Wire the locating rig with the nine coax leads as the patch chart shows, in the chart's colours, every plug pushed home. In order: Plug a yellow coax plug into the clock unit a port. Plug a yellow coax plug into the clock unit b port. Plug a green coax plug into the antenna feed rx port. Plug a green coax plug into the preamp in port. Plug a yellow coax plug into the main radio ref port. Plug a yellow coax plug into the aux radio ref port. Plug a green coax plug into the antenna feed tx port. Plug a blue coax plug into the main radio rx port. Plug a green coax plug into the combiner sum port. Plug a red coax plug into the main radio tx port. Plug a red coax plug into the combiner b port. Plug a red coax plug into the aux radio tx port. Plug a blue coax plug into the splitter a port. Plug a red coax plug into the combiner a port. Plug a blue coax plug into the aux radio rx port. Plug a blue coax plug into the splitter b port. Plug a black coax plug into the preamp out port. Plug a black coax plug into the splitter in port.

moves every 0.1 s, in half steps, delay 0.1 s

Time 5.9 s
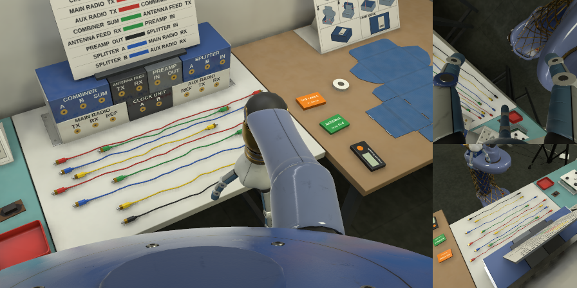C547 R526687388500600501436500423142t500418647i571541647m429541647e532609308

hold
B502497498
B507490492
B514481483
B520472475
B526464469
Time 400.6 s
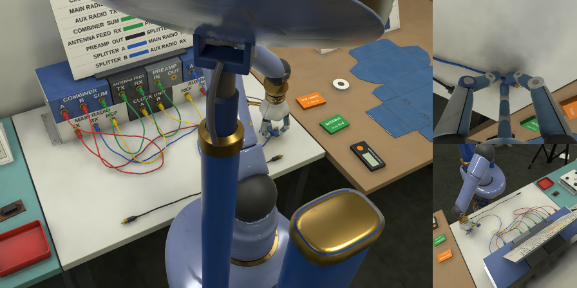C547 R550750501506600506568492573011t500484646i510504646m488506646e505634453

R500500500510500492500
R500500500508500493500
R499500498507500491500
R499498498507498491500
R499498498506498493500t500503499i493498497m507497497
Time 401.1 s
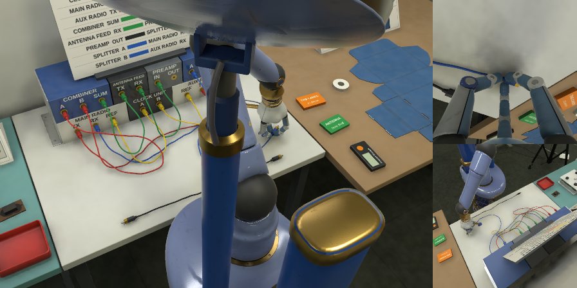C547 R550750501512598513567482572009t500486645i510503645m488506646e503632451

Rt500504498i492498496m508496496
R500498500t500505498i490497495m509496495
R500496500t500505498i489496495m510495495
R500494500t500504498i488496494m511495494
R500490500t500504498i487496493m513495493
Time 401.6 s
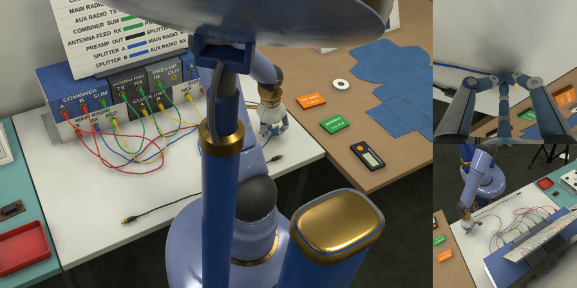C547 R550749501514598515566480572004t500491643i510502645m489504645e502631450

R500488500t500504498i486496492m514495493
R500492500t500505498i485495492m515495492
Rt500505497i484495490m516494491
Ri484495491
hold
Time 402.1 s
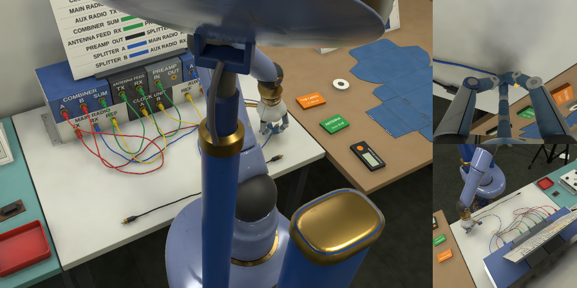C547 R550747501514598515566480572004t500492643i510501645m489503645e502630448

R500496500
R498482501500498500500
R493468503500494500500
R479456508499482503500
R465450516497470503500
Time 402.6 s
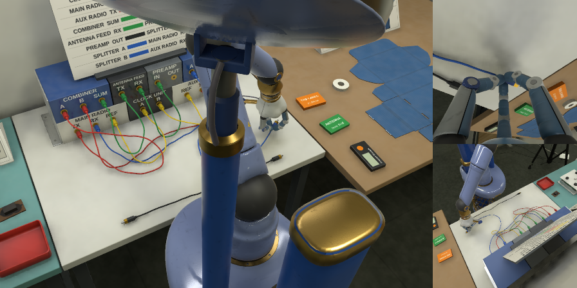C547 R549742501513598515564480574004t500492643i510501645m489503645e501628446

R453456523496464501500
R444466526496462501500
R439472530496462501500
R440472532497464503500
R440472532497462503500
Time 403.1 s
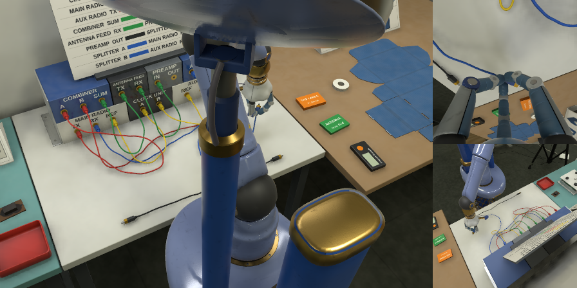C547 R533731509506599516532483593004t500492643i510501645m489503645e500623440

R442472533496462501500
R444474537496464501500e488508502
R444474539496464501500
R444472539496464501500
R445472541496462501500
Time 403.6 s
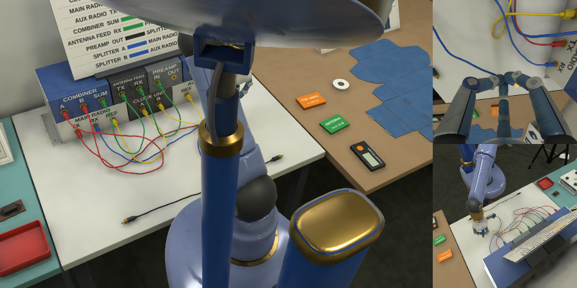C547 R517724518500599513498487599004t500492643i510501645m489503645e498625440

R448474544496462501500
R449474546498464501500
R452478549498464501500
R457486549498464501500
R467502543497470499500
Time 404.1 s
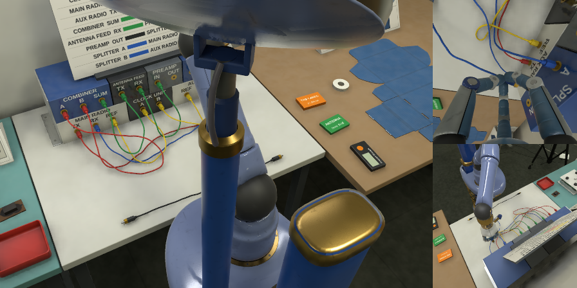C547 R505718529497599510468490594004t500492643i510501645m489503645e498630446

R476516533498476501500
R485522521498482501500
R491518514500488500500
R495510508
R499504503501498502500
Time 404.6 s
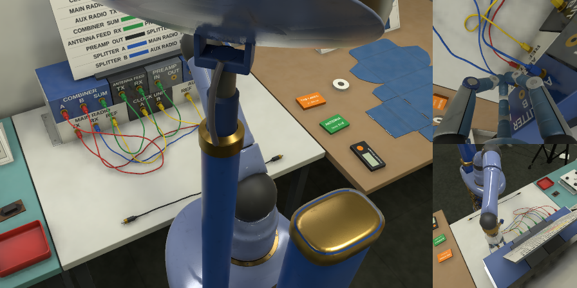C547 R500722536496600507451492587004t500492643i510501645m489503645e498638454

hold
hold
hold
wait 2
R507496508499514498500
R514494518499526496500
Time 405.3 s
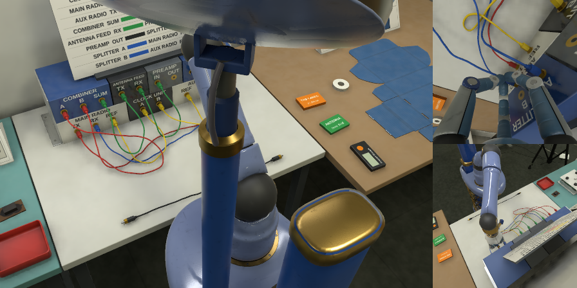C547 R500722536495600507451491587004t500492643i510501645m489503645e498638454

R509496518499522496500
R502500512497510499500
R497500510
R497500510
R498496505503500501500
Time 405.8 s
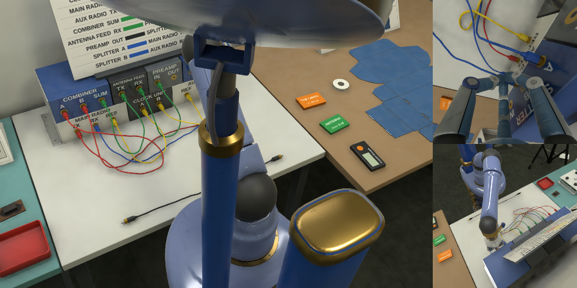C547 R501721540498600506463494593004t500492643i510501645m489503645e498642457

R497492503
R497492503505500502500
R498494505505500502500t500506497
hold
hold
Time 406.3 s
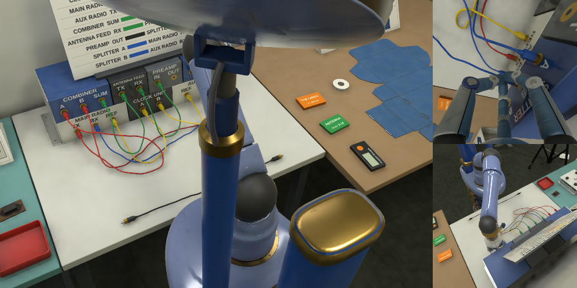C547 R501720541497600508463491593004t500491643i510500646m489502645e498641457

hold
R496496506508494503500t500506498i484496491m515496492
R497496510515488505500t500505498i485497492m514496493e499480486
R496492512518486508500e501478485
R494494513516486509500e508480486
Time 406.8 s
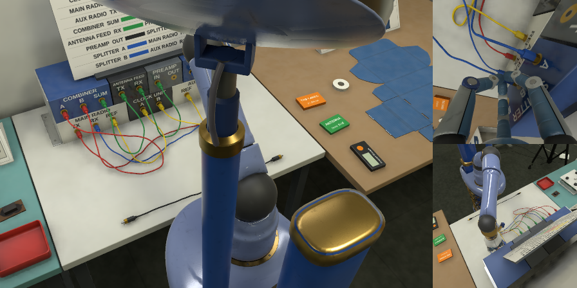C547 R501720541495599512460487591005t500490644i510500646m489501646e498639455

R492492514516486509500t500507497i486499493m514498493
R494496513516488507500
R498494507516494507500t500506497i493499497m507500497
R500492504514498508500t500508496i492499496m507499496
R498492505513500506500t500510495i491498495m508499496
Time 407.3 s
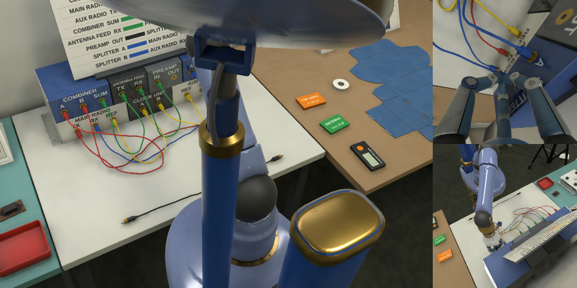C547 R500719543487596524452472583001t500486646i505500644m494500643e501634452

R498490505513500506500
R496490506514500508500t500511495
R497490508512500508500t500511495i491499496
R495492508511500506500
R494494511510500505500
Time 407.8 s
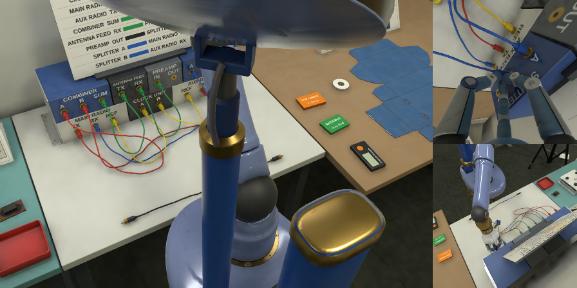C547 R500716544480592535454460580002t500485647i505499644m494500643e504628447

R492498512508500505500t500507497i496501499m503501499
R491500516508500505500i498502499m502502499
R491500516508500503500t500508497m502502499
R491502514
hold
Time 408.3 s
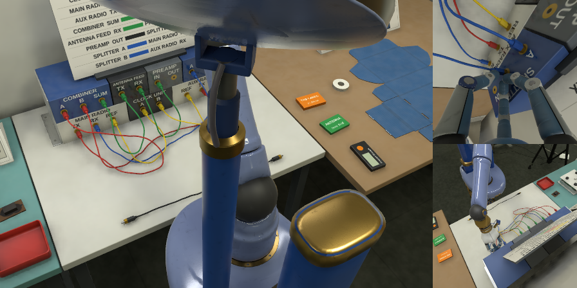C547 R499714545478589540455455577006t500480648i506501644m493502644e506627447

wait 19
Rm503500499
hold
hold
hold
hold
hold
Ri497500499
R496500506
R500492496t500507497i502503501m498502501
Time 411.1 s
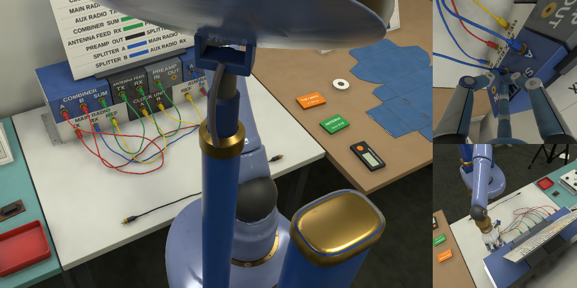C547 R499715545478589540455455577006t500480648i506502644m493502644e506627447

R506484483503498501500t500502498i509506502m492506502
R507478463501494502500t500496499i511508502m490507502
R505476447497488499500i510506502m492506502
R493482428494478496500
R480492415492472495500
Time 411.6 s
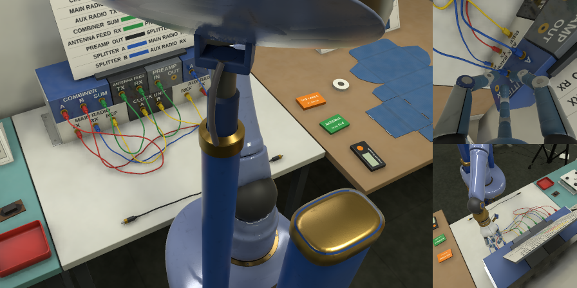C547 R500710536475589538450455574023t500480646i516509646m483509646e508621440

R468502407492468495500i501501500
R463508405492466495500
R459512406491466493500
R457514407491466493500
R456516408491466493500
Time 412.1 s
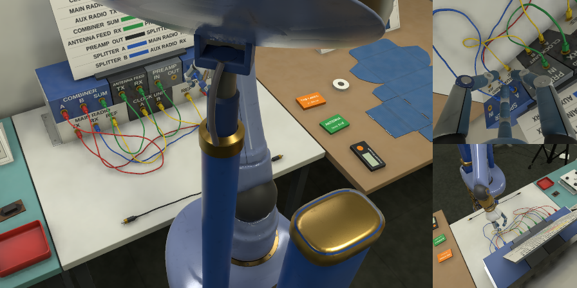C547 R491711511471593525428462558025t500480646i518510647m483510647e511613427

R456516408492468490500
R454518409492466490500
R454518410493466492500
R454520410495466491500
R453520411495468491500
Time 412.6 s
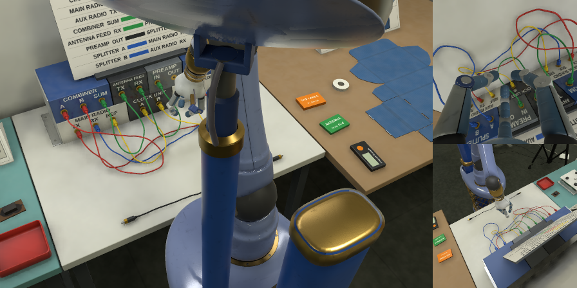C547 R478717483474596510409472532025t500480646i518510647m483510647e512608415

R451520412496468491500
R453520413496468491500
R453520411496466491500
R451522412496466491500
R451524414498468490500
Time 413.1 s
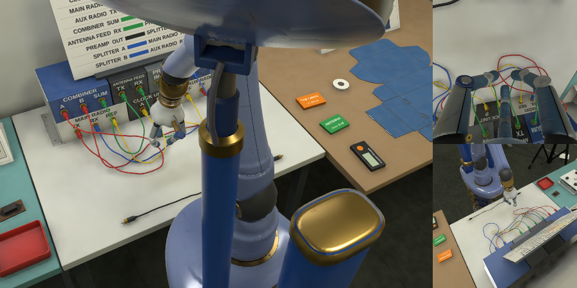C547 R466722461480598502402480506025t500480646i518510647m483510647e511607409

R451524414498468490500
R451524414499468492500
R451526414501468491500
R452526416501468491500e460506485
R454528419501468491500
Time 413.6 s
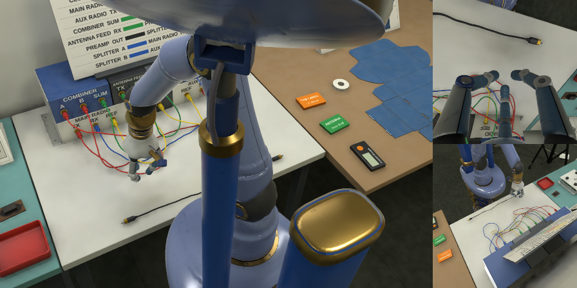C547 R454730437490599498403490476025t500480646i518510647m483510647e505608406

R457528427502472493500
R463526437500476496500
R473522453500480496500
R483520466500486496500
R488514481501492497500
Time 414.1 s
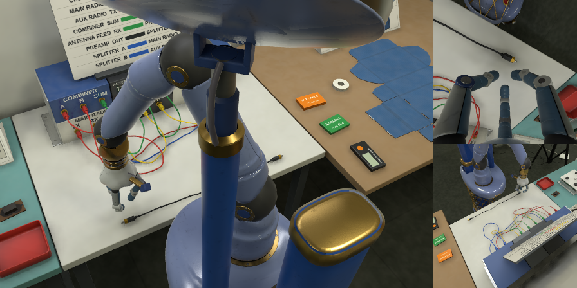C547 R444737420497600498411497454025t500480646i518510647m483510647e492611402

R495508491500494500500
R499504496
hold
hold
hold
hold
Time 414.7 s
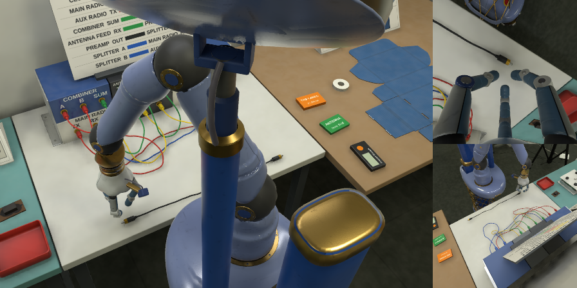C547 R443738418497600498413497451025t500480646i518510647m483510647e491612402

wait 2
R516516498
R533534496
R535538497
R529536497
R516530498
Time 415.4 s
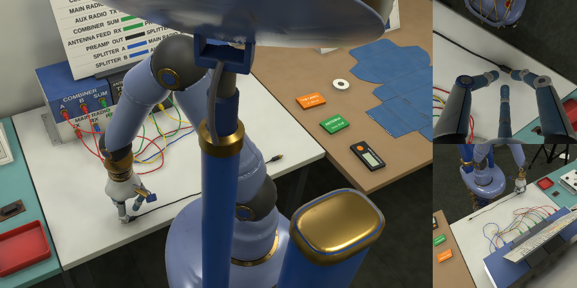C547 R449745418497600498413497451025t500480646i518510647m483510647e489613404

R506522500
R502514499
R502508499
R500504500
Rt500499501
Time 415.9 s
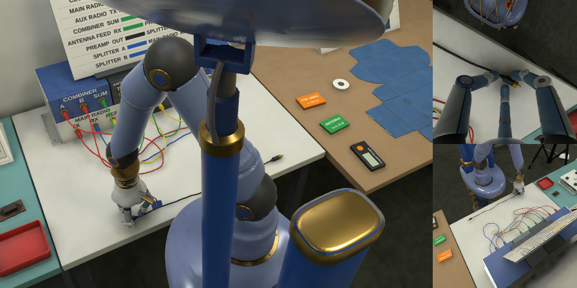C547 R450750418497600498413497452025t500480646i518510647m483510647e486615406

hold
hold
Rt500504501i496497500m505497500
hold
Rt500502500i495497500m505497500
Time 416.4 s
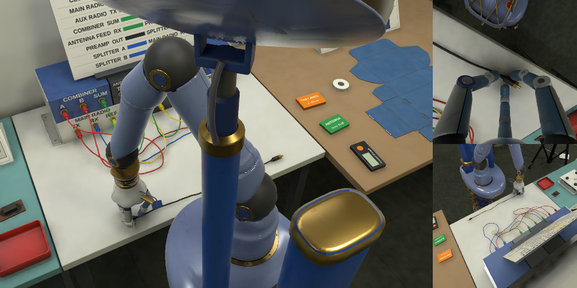C547 R451750418498600498413497451021t500481647i516509647m485509647e486615406

Rt500499500i495498500m505497500
Ri495498500m505497500
Rt500503499i497499498m503498498
Rt500508497i492496495m508496495
Rm508496495
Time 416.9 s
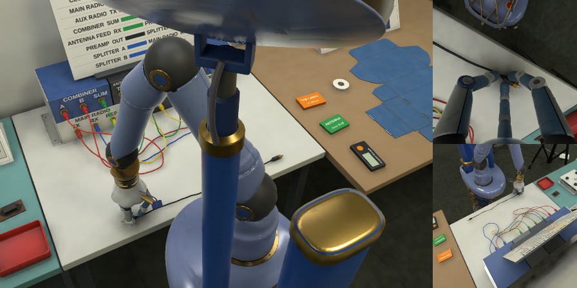C547 R451749418498600499413497451015t500481647i513507646m489506647e486615406

hold
hold
Ri493497497
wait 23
Rt500507498
hold
hold
hold
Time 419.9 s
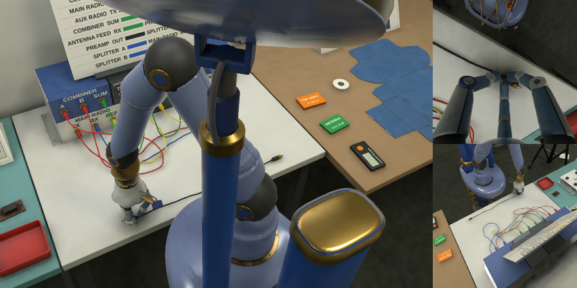C547 R451750418498600498413497451013t500483647i512506646m489505646e486615406

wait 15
R497506499
hold
hold
R499506498499500503500
R500504500498500505500
R500504500497500508500
R499504498495500510500
R499504498494500511500
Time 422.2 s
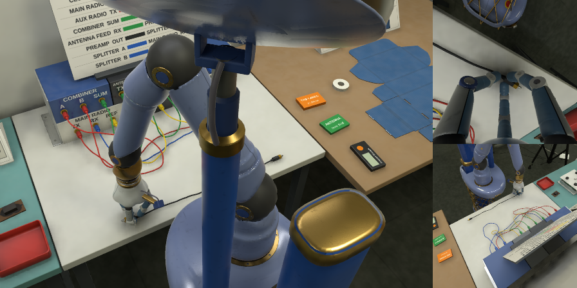C547 R451749418495600498413495451012t500483647i512506646m489505646e487614407

R497504499493500509500
R497502499493500509500
R497502497494500511500
R499502498494500511500t500506497i493498497
R499502498495500510500t500507497i492497496m508497496
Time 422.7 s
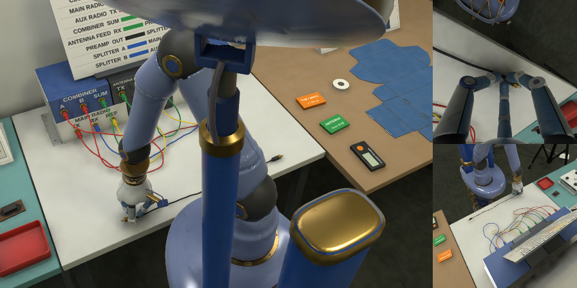C547 R451749418487599493414485452011t500484647i511505646m490504646e492614413

R497502499497500508500t500508497i491496496m509496496
R497500499t500508497i490495495m510496495
R497498499t500507497i489495494m511496494
R500496500498500501500t500505497i488495493m513495493
R500492500t500504498i486495493
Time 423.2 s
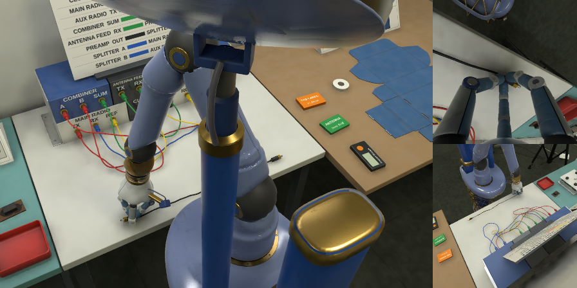C547 R451749418482598491415480452005t500491644i511504645m490503645e494614417

R500488500t500505498i485494492m515495492
R500490500t500506497i484494491m516494491
R500494500
hold
R500500500
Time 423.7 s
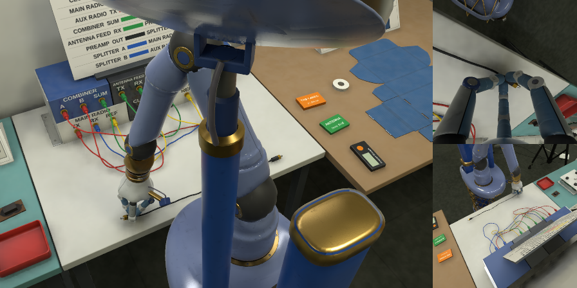C547 R451747418482598490415480452004t500491644i511503646m490502646e496612416

hold
hold
R501482502500502500500
R504464509500506500500
R514454531500518500500
R523454553501530497500
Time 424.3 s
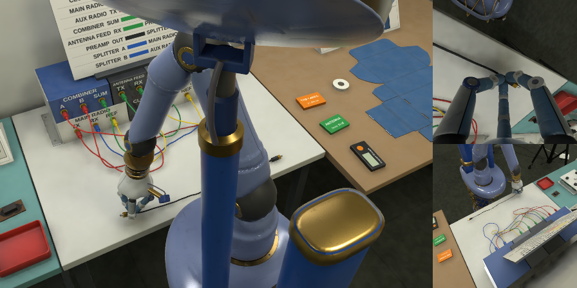C547 R451743419482598491414480454004t500491644i511503646m490502646e500610413

R529460570501534497500
R532470578501534497500
R532476582501536497500
R532476582500536496500
R532476582500536496500
